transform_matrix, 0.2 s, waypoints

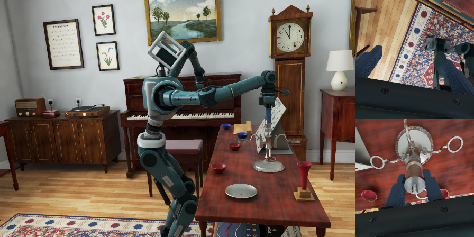R 535 -457 249, -1 0 -100, -23 -97 1, 31. L 299 379 244, 0 -1 -100, -6 -100 1, 110. Base. Camera 46 -1880 592, 3 98 -21, 100 -5 -6
right matrix: 0.973 -0.231 -0.009 0.535 -0.231 -0.973 -0.003 -0.457 -0.007 0.005 -1.000 0.249; gripper: 0.031
left matrix: 0.998 -0.058 -0.004 0.299 -0.058 -0.998 -0.010 0.379 -0.003 0.010 -1.000 0.244; gripper: 0.110
base: 0.000 0.000 0.000

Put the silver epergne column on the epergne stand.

right matrix: 0.973 -0.232 -0.009 0.535 -0.232 -0.973 -0.004 -0.458 -0.008 0.006 -1.000 0.240; gripper: 0.001
left matrix: 0.998 -0.058 -0.004 0.299 -0.058 -0.998 -0.010 0.379 -0.003 0.011 -1.000 0.244
